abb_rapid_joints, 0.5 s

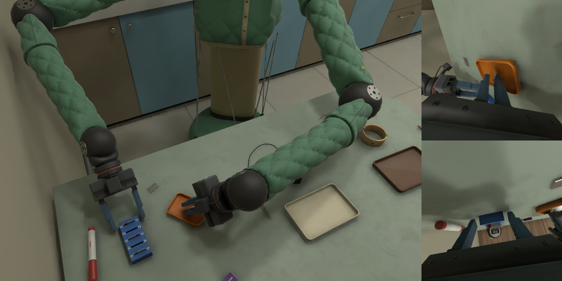R joints 87 45 -104 91 -114 24 -154, 976 -179 19, 63 46 -62, -59 80 0, 66. L joints 66 23 -64 72 101 -73 -6, 924 -29 27, -10 -69 -72, 66 49 -56, 12. Torso joints 597. Camera 1310 97 737, -66 -11 -74, -16 99 -1
T_ROB_R: MoveAbsJ [86.8,44.9,-103.5,91.0,-114.2,24.0,-154.4], vmax, fine, tool0;
T_ROB_R: g_MoveTo 66.3;
T_ROB_L: MoveAbsJ [66.4,23.3,-64.3,72.2,101.4,-72.7,-5.6], vmax, fine, tool0;
T_ROB_L: g_MoveTo 11.7;
Set_torso [597.1];

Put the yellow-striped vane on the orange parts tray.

T_ROB_R: MoveAbsJ [87.4,45.7,-103.4,92.3,-114.3,24.8,-154.1], vmax, fine, tool0;
T_ROB_R: g_MoveTo 67.6;
T_ROB_L: MoveAbsJ [66.8,23.6,-64.0,72.6,101.5,-73.2,-5.2], vmax, fine, tool0;
